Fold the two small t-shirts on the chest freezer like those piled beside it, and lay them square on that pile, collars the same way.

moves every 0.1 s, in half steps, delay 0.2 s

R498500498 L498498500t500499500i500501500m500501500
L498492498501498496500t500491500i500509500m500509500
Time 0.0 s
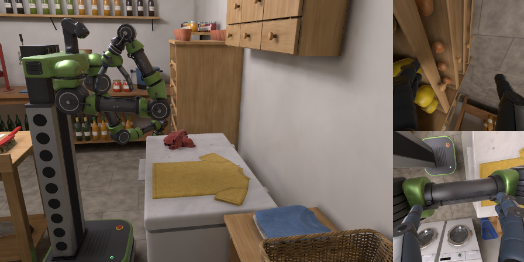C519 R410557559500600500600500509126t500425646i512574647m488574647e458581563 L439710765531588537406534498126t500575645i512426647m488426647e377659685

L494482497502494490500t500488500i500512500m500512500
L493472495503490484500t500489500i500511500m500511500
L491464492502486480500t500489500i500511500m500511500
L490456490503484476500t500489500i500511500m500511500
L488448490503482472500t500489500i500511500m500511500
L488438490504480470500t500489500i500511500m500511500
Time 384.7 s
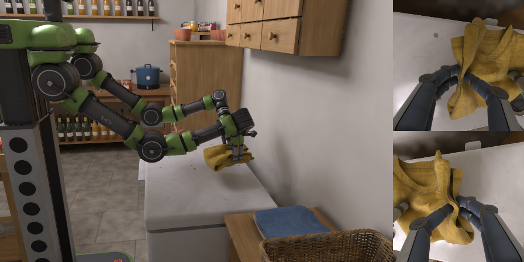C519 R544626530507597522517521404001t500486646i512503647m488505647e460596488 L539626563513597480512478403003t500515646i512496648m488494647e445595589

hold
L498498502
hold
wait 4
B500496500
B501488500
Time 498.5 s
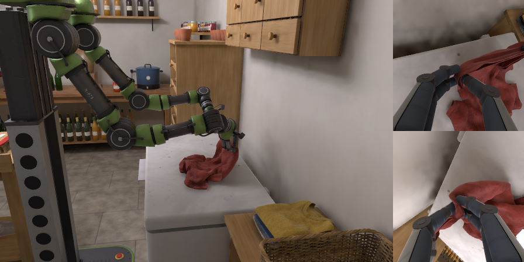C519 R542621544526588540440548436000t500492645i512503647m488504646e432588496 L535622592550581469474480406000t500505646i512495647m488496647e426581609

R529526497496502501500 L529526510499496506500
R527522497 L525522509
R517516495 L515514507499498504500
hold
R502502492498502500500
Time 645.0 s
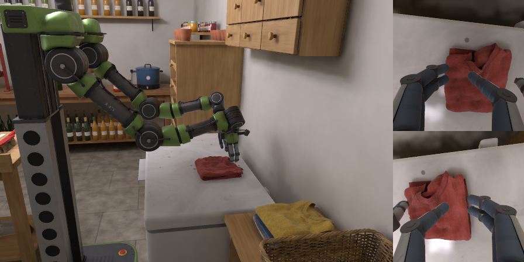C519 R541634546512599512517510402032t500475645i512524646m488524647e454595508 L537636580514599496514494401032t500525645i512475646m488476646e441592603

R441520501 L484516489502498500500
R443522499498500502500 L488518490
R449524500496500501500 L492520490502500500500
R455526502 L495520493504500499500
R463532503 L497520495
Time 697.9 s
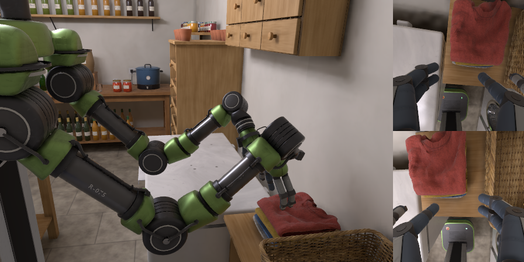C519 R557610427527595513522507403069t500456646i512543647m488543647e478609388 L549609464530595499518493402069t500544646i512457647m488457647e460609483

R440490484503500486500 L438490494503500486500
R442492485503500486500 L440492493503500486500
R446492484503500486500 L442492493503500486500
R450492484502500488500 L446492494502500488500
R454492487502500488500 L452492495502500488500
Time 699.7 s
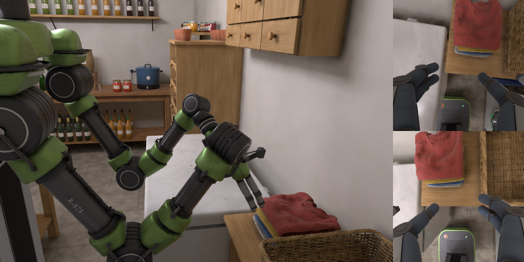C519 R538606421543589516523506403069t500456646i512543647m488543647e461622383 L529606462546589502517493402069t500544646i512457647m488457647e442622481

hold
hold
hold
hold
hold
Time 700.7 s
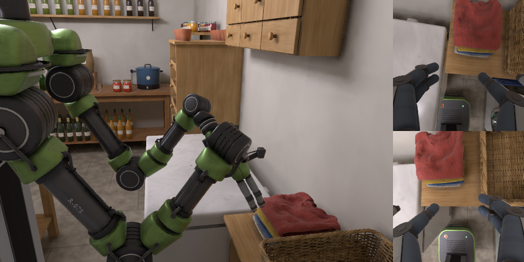C519 R538606421543589516523506403069t500456646i512543647m488543647e461622383 L529606462546589502517493402069t500544646i512457647m488457647e443621481

done
